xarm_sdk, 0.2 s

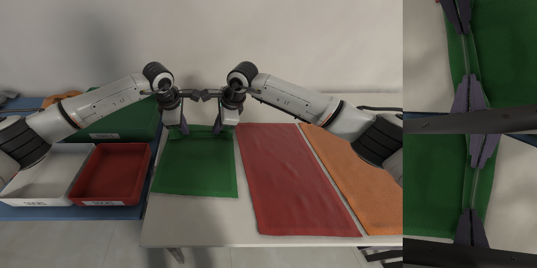R 594 -55 852, 25 18 -95, 97 1 26, 3. L 594 62 851, 26 -18 -95, -97 -1 -26, 4. Base. Head 0 46. Camera 150 0 1286, 70 0 -72, 0 -100 0
right.set_servo_cartesian([594.4, -55.4, 851.7, 164.7, -9.8, 93.0])
right.set_gripper_position(23)
left.set_servo_cartesian([594.3, 61.6, 850.9, -164.8, -9.9, -92.2])
left.set_gripper_position(26)
base.move(0.0, 0.0, 0.0)
head.move(0.1, 45.8)

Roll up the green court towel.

right.set_servo_cartesian([597.8, -56.4, 854.1, 164.5, -9.7, 92.7])
right.set_gripper_position(2)
left.set_servo_cartesian([598.3, 61.1, 854.4, -164.6, -9.7, -92.3])
left.set_gripper_position(5)
head.move(0.1, 45.7)
